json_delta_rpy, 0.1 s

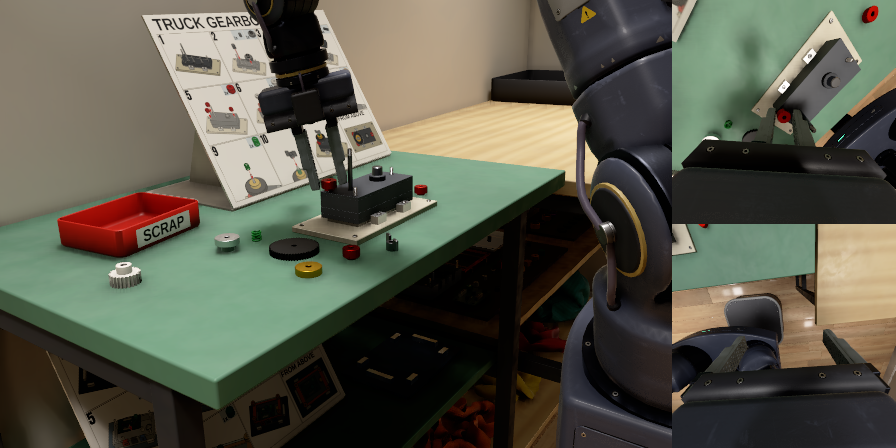R 266 -276 217, 0 0 -100, 0 -100 0, 110. L 489 85 67, -15 -14 -98, -77 -60 20, 24. Camera -22 703 263, 60 -74 -31, -78 -62 -3

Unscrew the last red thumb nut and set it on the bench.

{"left": {"position": {"x": -0.1, "y": 0.3, "z": -0.4}, "rotation": {"roll": -1.6, "pitch": -1.6, "yaw": -10.8}, "grip": 0.31}}
